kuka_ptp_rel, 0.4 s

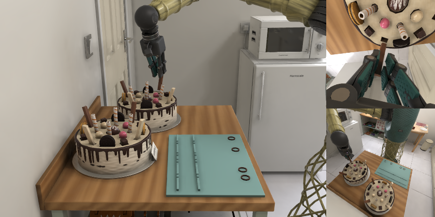R joints 122 62 50 105 -81 -95 -7, 652 -475 179, -25 -24 -94, 70 -72 0, 15. Torso joints 702. Base. Camera 1002 799 512, -26 -90 -35, -96 28 -2

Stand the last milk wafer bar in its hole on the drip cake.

PTP_REL {A1 -0.10, A2 0.46, A3 0.24, A4 0.25, A5 -0.20, A6 1.37, A7 -0.53}
GRIP(11.7)
